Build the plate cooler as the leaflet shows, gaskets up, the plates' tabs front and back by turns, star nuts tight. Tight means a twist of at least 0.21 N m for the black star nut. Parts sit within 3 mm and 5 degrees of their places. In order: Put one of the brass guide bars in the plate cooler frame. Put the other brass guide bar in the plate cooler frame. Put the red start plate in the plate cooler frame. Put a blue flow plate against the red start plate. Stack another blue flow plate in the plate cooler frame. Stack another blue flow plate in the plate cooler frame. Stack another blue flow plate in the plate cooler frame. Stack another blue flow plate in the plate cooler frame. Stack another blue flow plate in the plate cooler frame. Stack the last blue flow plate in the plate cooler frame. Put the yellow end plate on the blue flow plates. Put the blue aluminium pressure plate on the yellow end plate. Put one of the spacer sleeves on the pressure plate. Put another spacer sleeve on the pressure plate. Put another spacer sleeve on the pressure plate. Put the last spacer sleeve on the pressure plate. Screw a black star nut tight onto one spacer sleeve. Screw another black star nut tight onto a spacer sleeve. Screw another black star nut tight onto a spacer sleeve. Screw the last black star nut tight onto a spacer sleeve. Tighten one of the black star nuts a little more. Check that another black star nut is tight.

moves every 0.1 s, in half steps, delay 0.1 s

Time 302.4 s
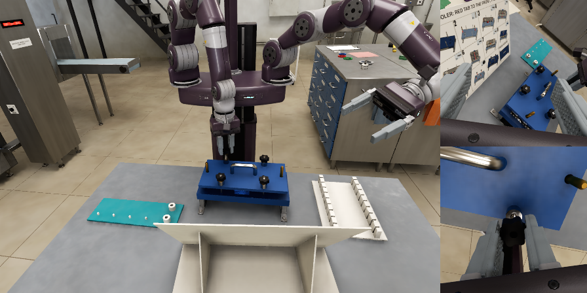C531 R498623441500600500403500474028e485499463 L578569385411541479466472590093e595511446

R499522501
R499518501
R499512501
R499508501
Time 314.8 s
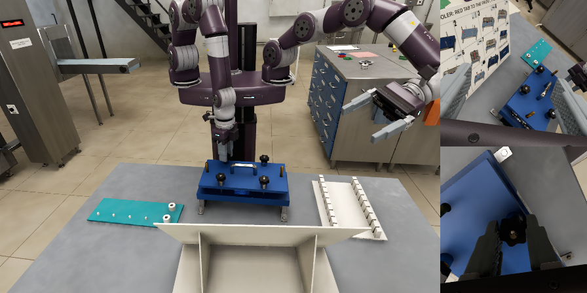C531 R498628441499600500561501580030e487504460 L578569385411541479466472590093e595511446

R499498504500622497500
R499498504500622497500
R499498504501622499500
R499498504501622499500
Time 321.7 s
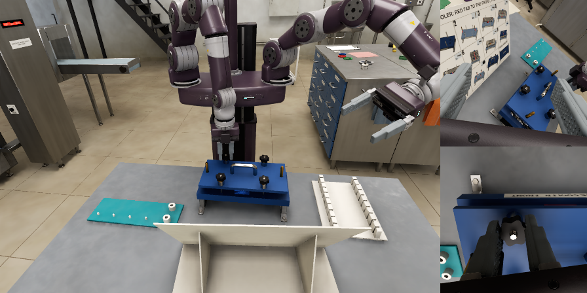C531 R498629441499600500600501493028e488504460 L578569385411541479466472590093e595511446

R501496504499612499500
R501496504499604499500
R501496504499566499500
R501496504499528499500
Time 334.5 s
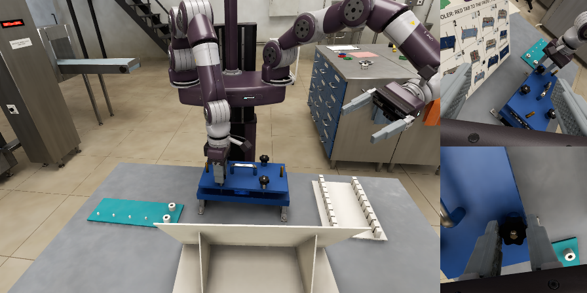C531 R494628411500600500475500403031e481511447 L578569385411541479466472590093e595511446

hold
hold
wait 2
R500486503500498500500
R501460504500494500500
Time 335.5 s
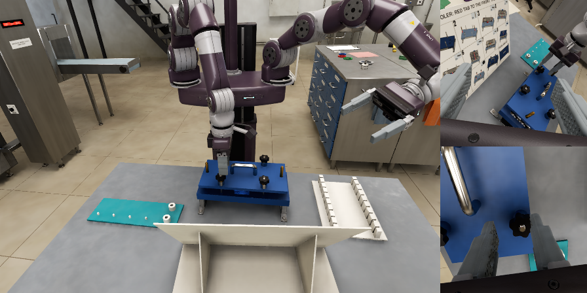C531 R499620414500600500496500400039e483505452 L578569385411541479466472590093e595511446

R581496555500392500500
R579500555501390501500
R580500556501394501500
R586500559501400499500
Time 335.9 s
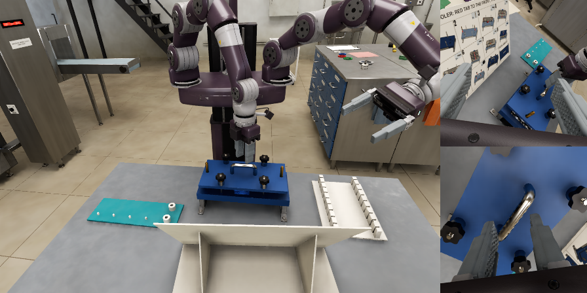C531 R514618424500600499558500419039e493504459 L578569385411541479466472590093e595511445

R577508553501424499500
R555522539501456499500
R531524523501482499500
hold
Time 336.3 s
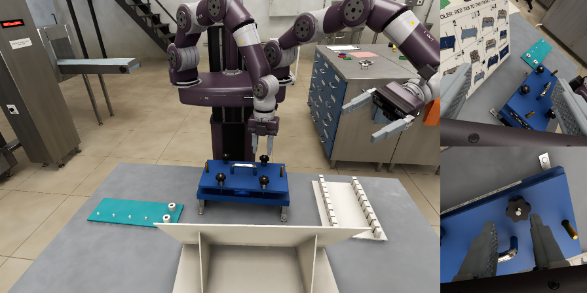C531 R530620434499600500594501467039e502506464 L578569385411541479466472590093e595511445

hold
R497498503
hold
hold
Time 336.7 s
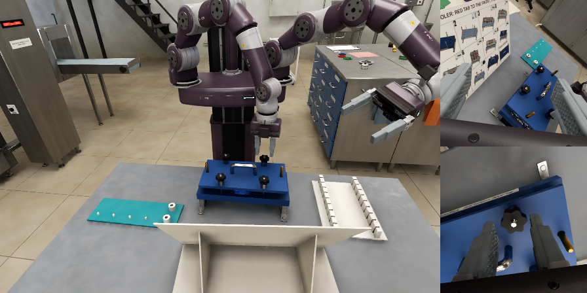C531 R533622436500600500596500471039e503507464 L578569385411541479466472590093e595511445

R499512501500498500500
R499522501500496500500
R499526501500494500500
R499524501
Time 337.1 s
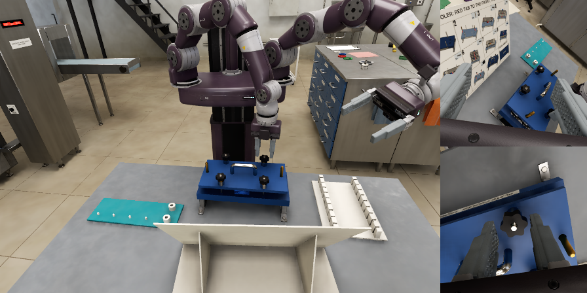C531 R533625436499600500596501473039e504509463 L578569385411541479466472590093e595511445

R497516503499498499500
R497508503
hold
hold
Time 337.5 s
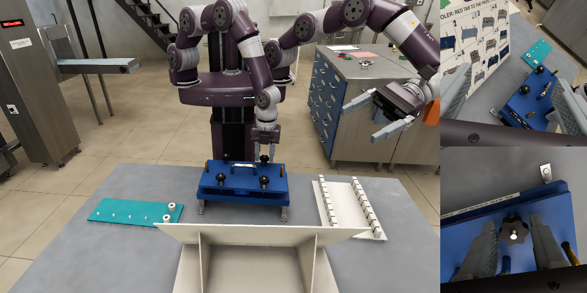C531 R533629436500600500597500475039e505512462 L578569385411541479466472590093e595511446

R499498501500500500461
hold
hold
hold
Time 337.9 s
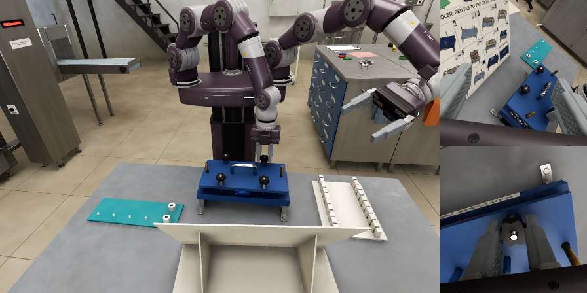C531 R533629436500600500597500475028e505512462 L578569385411541479466472590093e595511445

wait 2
R499498501500542500500
R499498501500584500500
R500498503500608497500
R499498504500604497500
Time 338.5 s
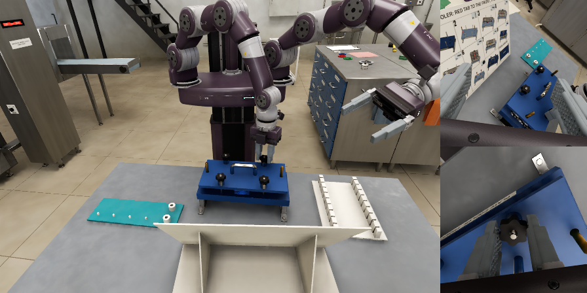C531 R533629436499600500581501442033e505512462 L578569385411541479466472590093e595511445

R499498504499568499500
R497498503499528499500
hold
R497498503
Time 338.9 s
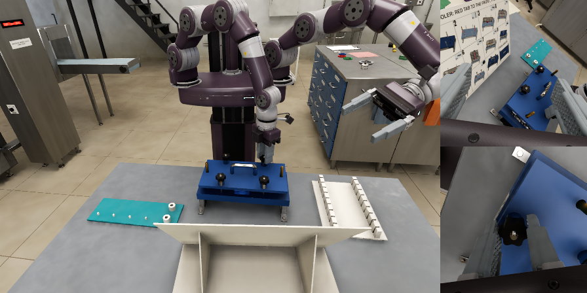C531 R533629436499600500553500415032e505512462 L578569385411541479466472590093e595511445

R497498503500500500514
R497498503500500500507
R499498501
hold
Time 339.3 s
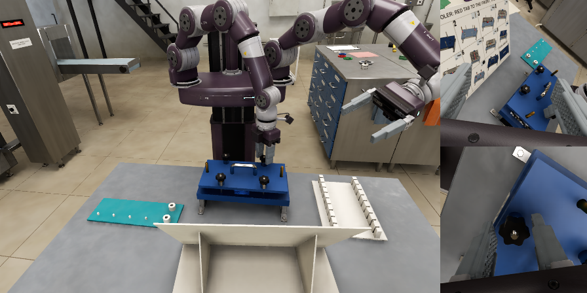C531 R533629436500600500552500415038e505512462 L578569385411541479466472590093e595511445

hold
hold
R499494501
R497470500500496500500
R496446490500486500500
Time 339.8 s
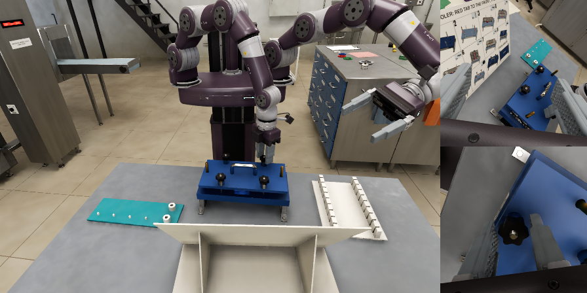C531 R533628436500600500553500415039e505512462 L578569385411541479466472590093e595511445

R489446452500464500500
R484464409500442500500
R482482384500432500500
R480496382499436501500
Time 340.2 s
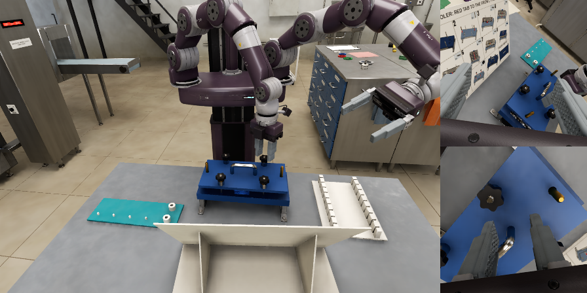C531 R531619423500600500575500434039e501508460 L578569385411541479466472590093e595511445

R484512409499456501500
R488524445499476501500
R493518476
hold
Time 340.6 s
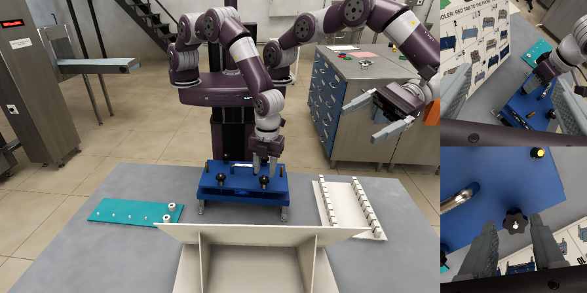C531 R528622406499600501591501458039e499517450 L578569385411541479466472590093e595511446

hold
R500500503499500499500
R499500501
hold
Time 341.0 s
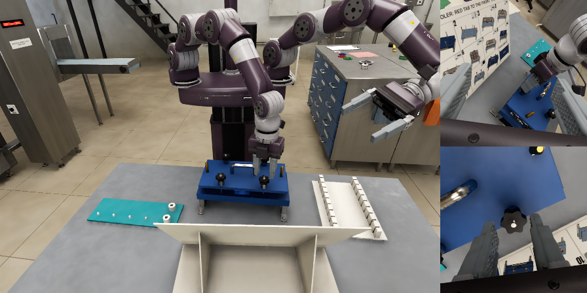C531 R528622406500600500591500458039e499518449 L578569385411541479466472590093e595511446

hold
hold
R499510504
R500522503500502500500
R499526501500504500500
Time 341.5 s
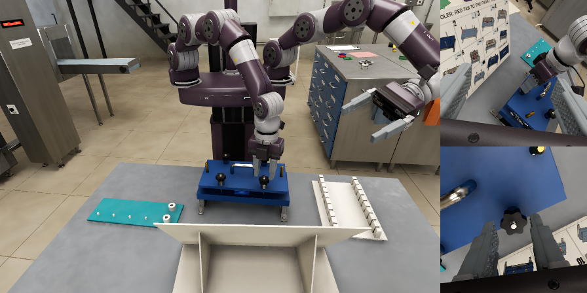C531 R528624406500600500591500458039e499519449 L578569385411541479466472590093e595511446

R499522501
R497516503
R497508503
hold
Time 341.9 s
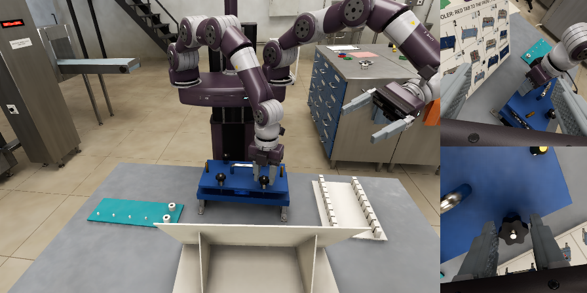C531 R528629406500600500590500456039e500522448 L578569385411541479466472590093e595511446

hold
R499498501500500500461
hold
hold
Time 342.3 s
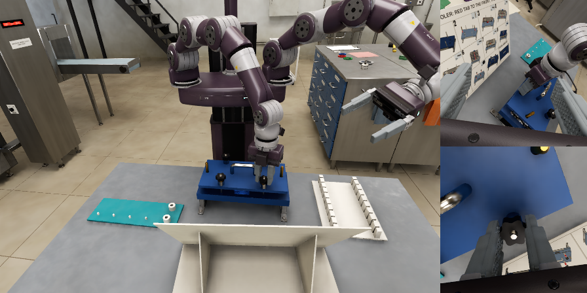C531 R528629406500600500590500456028e500523448 L578569385411541479466472590093e595511446

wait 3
R499498501499544499500
R499498501499586499500
R500498503500608500500
R500498503501604499500
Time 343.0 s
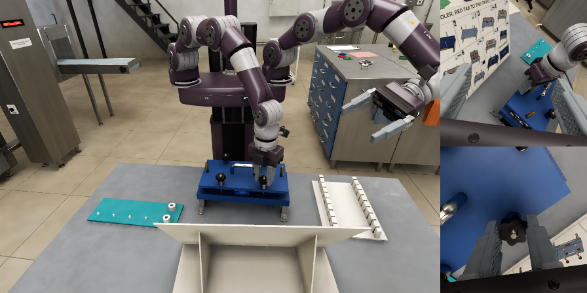C531 R528629406500600500574500433032e500522448 L578569385411541479466472590093e595511446

R499498501499568499500
R497498503499528499500
hold
hold
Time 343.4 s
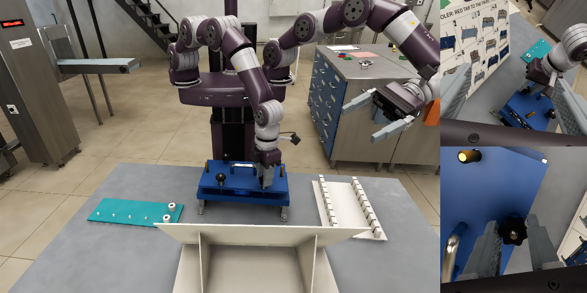C531 R529629406500600500534500406032e500523448 L578569385411541479466472590093e595511446

hold
hold
R497498503
hold
R496498504
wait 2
R496498504500500500514
R496498504500500500508
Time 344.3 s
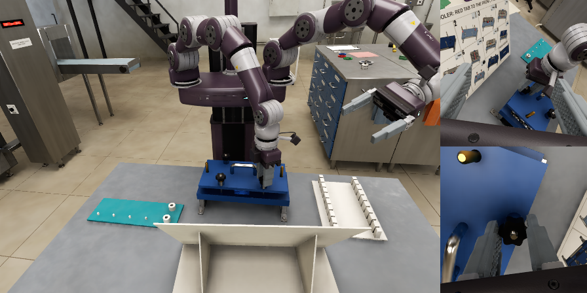C531 R529629406500600500534500406031e500522448 L578569385411541479466472590093e595511446

hold
hold
hold
hold
R499484501
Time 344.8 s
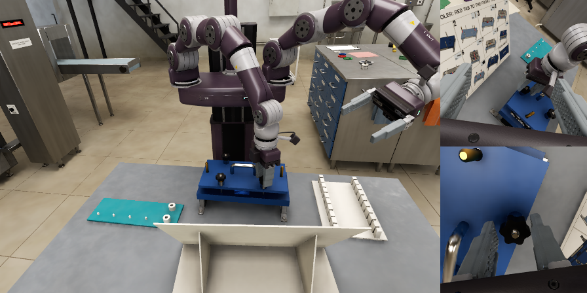C531 R528629406500600500534500406039e500522448 L578569385411541479466472590093e595511446

R497458503
R490428507499500499506
R477404514
R452404525500500500516
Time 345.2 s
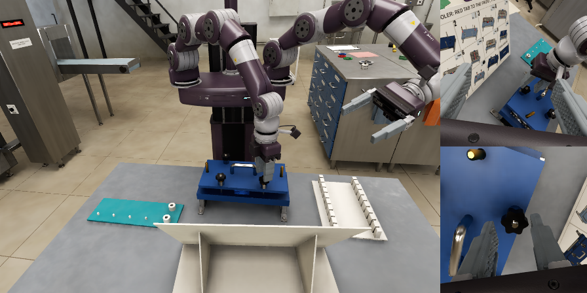C531 R528621406500600500534500406041e498516450 L578569385411541479466472590093e595511446

R420424536501500501500
R396450545501500501514
R386468552
R382478554501498501514
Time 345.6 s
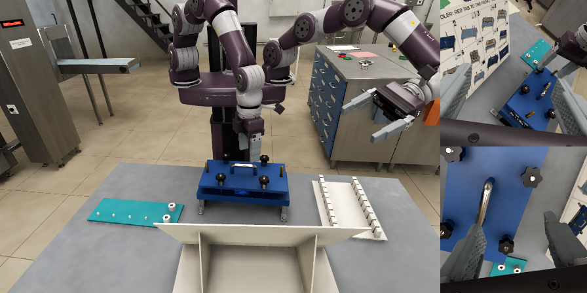C531 R514605412501600499534499406070e488500457 L578569385411541479466472590093e595511445

R381480555
R381482555503498503510
R382482557503498503500
R381482555
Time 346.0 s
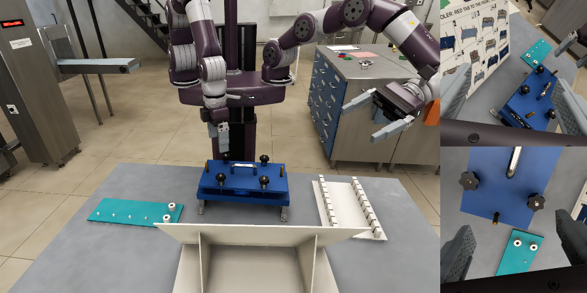C531 R493602422501600499535499406094e474489465 L578569385411541479466472590093e595511445

R382480554500498503500
R382482554
R386482552501498504500
R400484547
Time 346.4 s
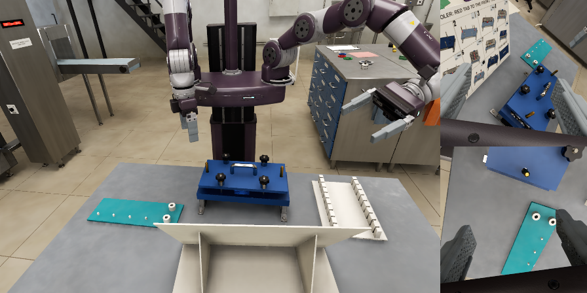C531 R467597434501600499537499407094e462483475 L578569385411541479466472590093e595511445

R423488536
R450492523
R476496512
hold
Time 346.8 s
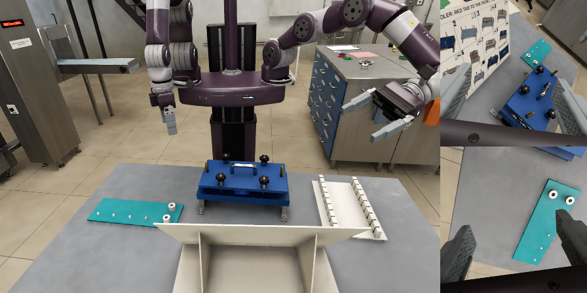C531 R451595441501600499537499407094e456480481 L578569385411541479466472590093e595511445

hold
hold
hold
hold
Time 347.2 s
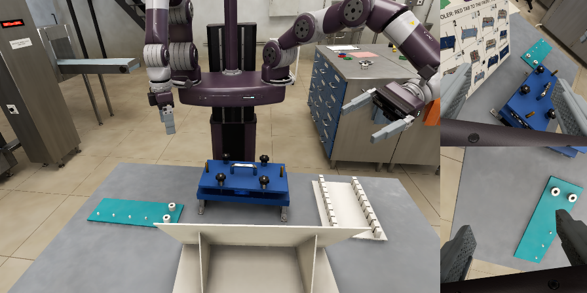C531 R450595441500600500537500407094e455480481 L578569385411541479466472590093e595511445

hold
hold
hold
hold
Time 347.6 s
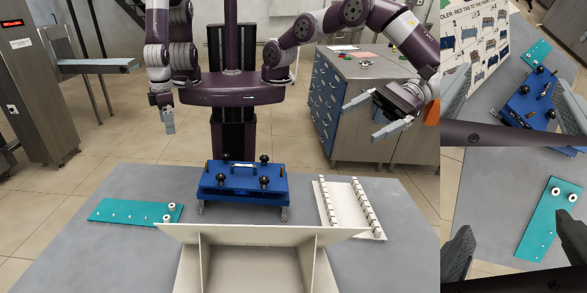C531 R450595441500600500537500407094e455480481 L578569385411541479466472590093e595511445

hold
hold
hold
hold
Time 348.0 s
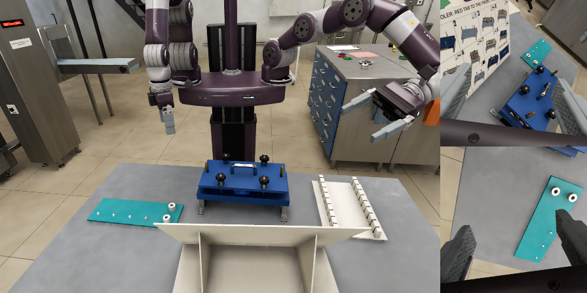C531 R450595441500600500537500407094e455480481 L578569385411541479466472590093e595511445

done
